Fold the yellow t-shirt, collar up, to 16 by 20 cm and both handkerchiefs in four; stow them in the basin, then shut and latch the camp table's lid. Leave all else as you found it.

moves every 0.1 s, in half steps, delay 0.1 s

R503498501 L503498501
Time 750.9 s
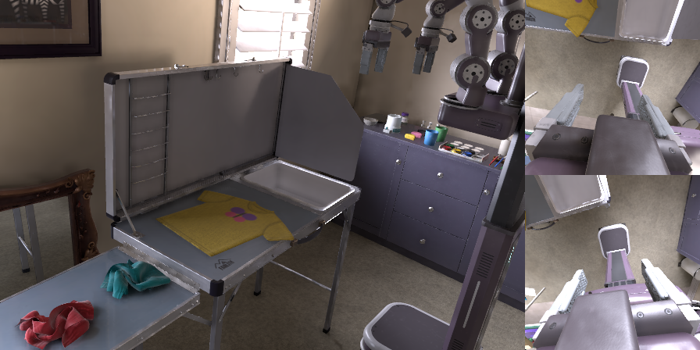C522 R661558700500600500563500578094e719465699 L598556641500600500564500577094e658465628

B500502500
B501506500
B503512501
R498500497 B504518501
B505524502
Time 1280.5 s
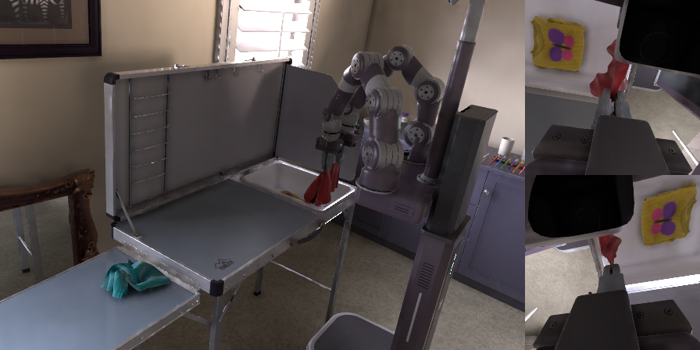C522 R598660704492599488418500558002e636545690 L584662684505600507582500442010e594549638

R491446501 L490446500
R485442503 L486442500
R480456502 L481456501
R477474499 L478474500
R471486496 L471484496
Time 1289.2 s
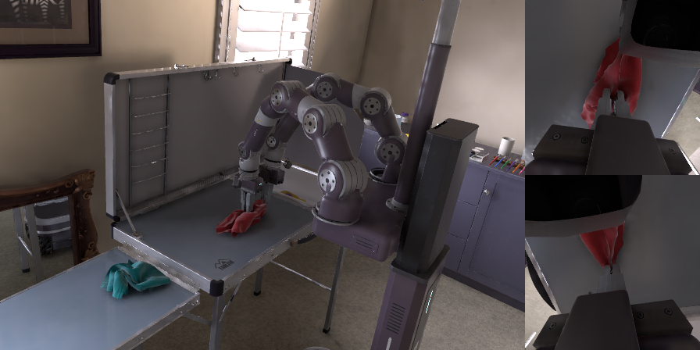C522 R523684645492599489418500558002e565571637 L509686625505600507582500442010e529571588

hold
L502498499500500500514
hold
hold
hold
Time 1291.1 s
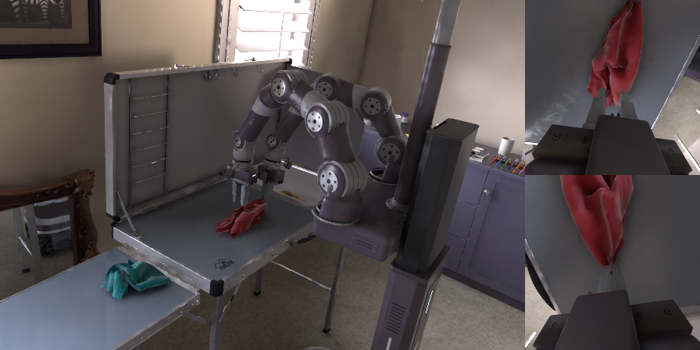C522 R523684645492599489418500558002e565571637 L500674612502600503582500442024e528562578

L461496440
L470498450495500503500
L484498473
hold
hold
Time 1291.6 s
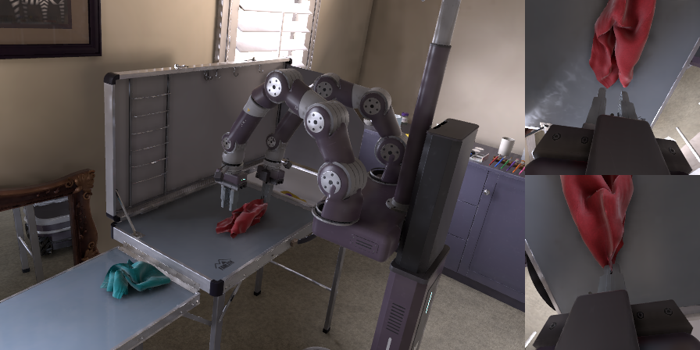C522 R523684645492599489418500558002e565571637 L493674602500600500582500442024e524561573

hold
L501500502500508500500
L498502504500516500503
L495508506500524500500
L493512507500530500500
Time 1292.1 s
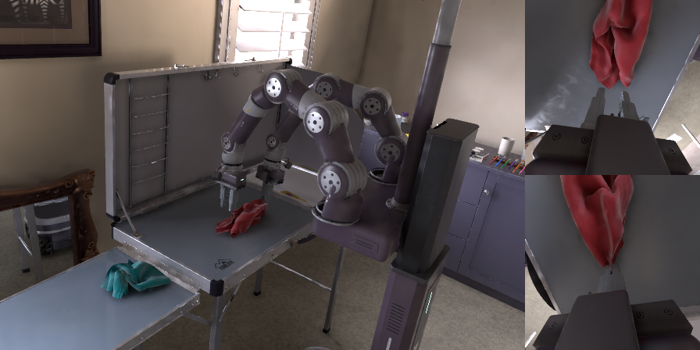C522 R523684645492599489418500558002e565571637 L492675603500600500575500434027e524562574

L495518506500534500503
L495522506500534500505
L495526503501534502500
L497528502501532502500
L498532501500532500500
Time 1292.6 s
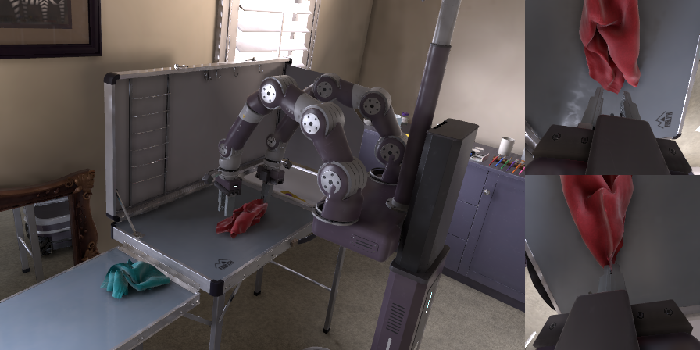C522 R523684645492599489418500558002e565571637 L490681605500600500550500414032e521567576

L501536502500532500500
L501540502503520501500
L502544499501508502503
L501540497
L502532499500500500500
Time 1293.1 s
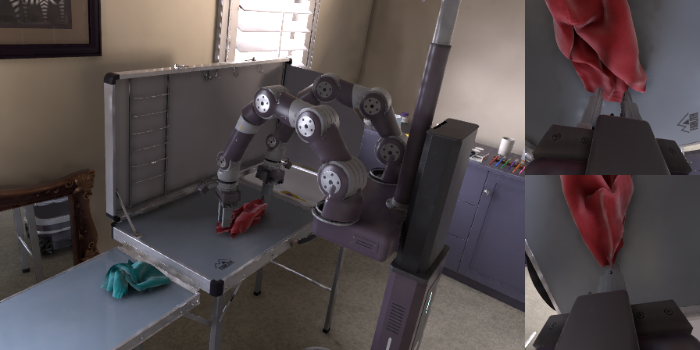C522 R523684645492599489418500558002e565571637 L490693605500600500536500407035e517576580

L502518499
hold
L502498499501500502497
L502498499501500502509
L501498502500500500500
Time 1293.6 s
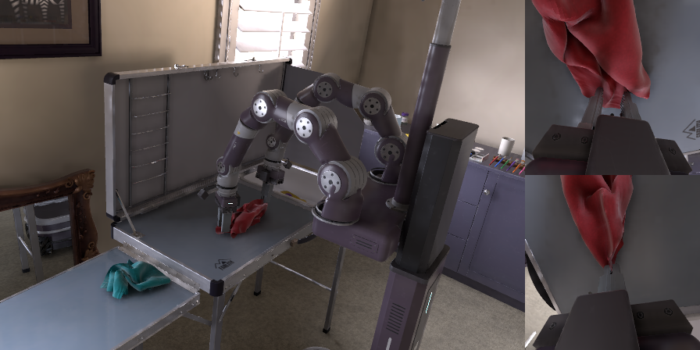C522 R523684645492599489418500558002e565571637 L490695605500600500536500407034e517578580

hold
L502498499
hold
hold
hold
L502500499
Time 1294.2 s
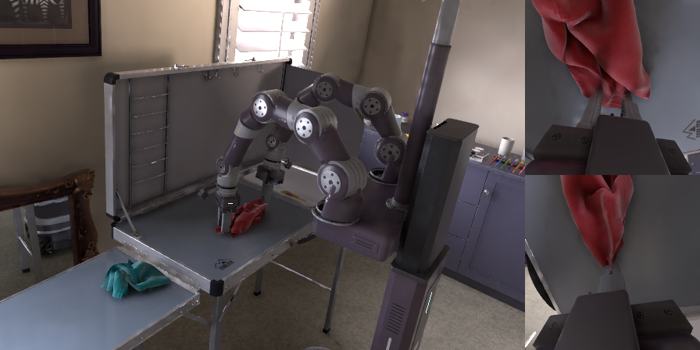C522 R523684645492599489418500558002e565571637 L490695605500600500536500407034e517578580

L502504499
L502504499
L502504499
L502504499
L502504499
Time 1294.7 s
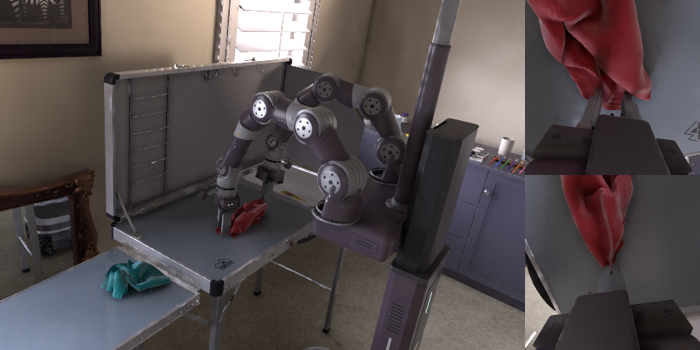C522 R523684645492599489418500558002e565571637 L490697605500600500536500407034e516579580

hold
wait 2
L502502499
L502502499500500500490
L502502499500500500490
L502504499
